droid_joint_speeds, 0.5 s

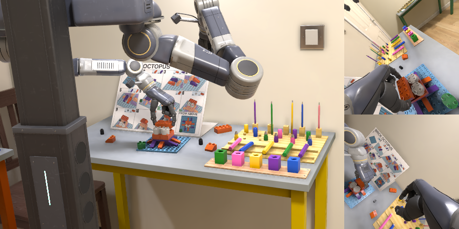R joints 83 70 -55 121 76 -94 16, 398 -319 312, 0 0 -100, 99 17 0, 9, tips 15 30 124, 15 64 126, 6 43 74, -10 40 66, -22 40 59. L joints 5 66 -88 68 90 -52 -40, 447 -135 84, 0 0 -100, 8 100 0, 40, tips 15 -9 124, 15 -82 125, 6 -45 63, -10 -43 56, -22 -41 51. Torso joints 601. Base. Camera -1179 -675 600, 92 29 -27, 28 -96 -7

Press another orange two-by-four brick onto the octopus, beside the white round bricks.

[0.00, 0.00, 0.00, 0.00, 0.00, 0.00, 0.00, 0.91, 0.000, 0.000, 0.000, 0.000, 0.000, 0.000, 0.000, 0.000, 0.000, 0.000, 0.000, 0.000, 0.000, 0.000, 0.000, 0.00, -0.03, -0.02, 0.00, -0.02, 0.03, 0.00, 0.74, -0.002, 0.001, -0.001, 0.000, 0.000, 0.000, 0.000, 0.000, 0.000, 0.000, 0.000, 0.000, 0.000, 0.000, 0.000, 0.000, 0.000, 0.000, 0.000]
